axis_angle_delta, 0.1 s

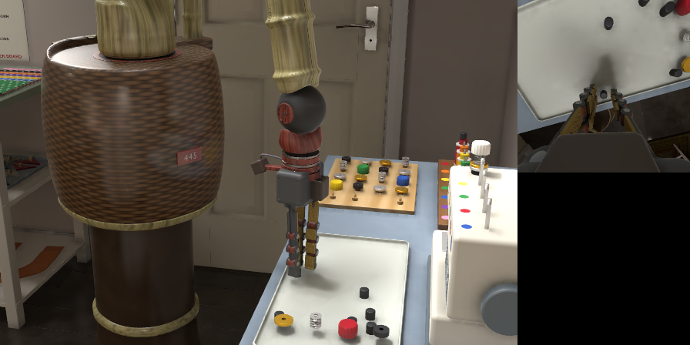R 509 9 35, 1 -1 -100, 33 -94 1, 29. Base. Camera 1300 -800 608, -70 63 -34, 67 74 -1

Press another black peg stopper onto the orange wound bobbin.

position: -0.1 0.0 -0.5; rotation: -0.36 0.92 -0.15 0.1; gripper: 1.5
base: 0.0 0.0 0.0
